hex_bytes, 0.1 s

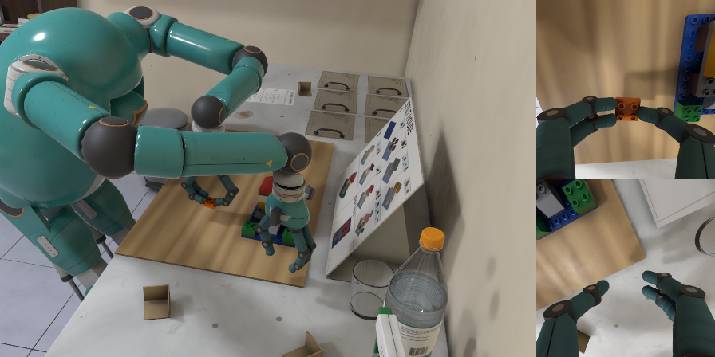R 58 659 779, -1 100 0, 81 1 -59, 45, tips 0 -32 145, 12 31 147, -12 31 147. L -107 683 992, 0 100 1, 94 1 -35, 25, tips 0 24 130, 12 -18 131, -12 -18 131. Base. Camera 739, 2 52 85, 100 -4 0

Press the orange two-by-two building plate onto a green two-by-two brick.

800800800800800800A4A8008008008008008008008008007C692C7D78078047ADEB3800800800800800800800800800800800800
